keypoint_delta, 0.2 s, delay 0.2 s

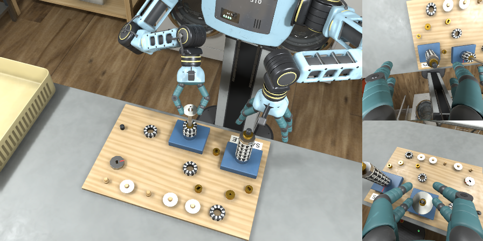R 31 922 717, 0 75 -66, -100 0 0, 38, tips 19 -27 131, 19 27 131, -19 27 132, -19 -28 131. L 229 848 608, 0 100 0, -90 0 44, 112, tips 19 66 131, 19 -66 131, -19 -66 131, -19 66 131. Camera 1111, 0 81 59, 100 0 0

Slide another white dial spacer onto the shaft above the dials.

R501506499505499499496499499t500500500i500500500m500494498r500507499 L500500500
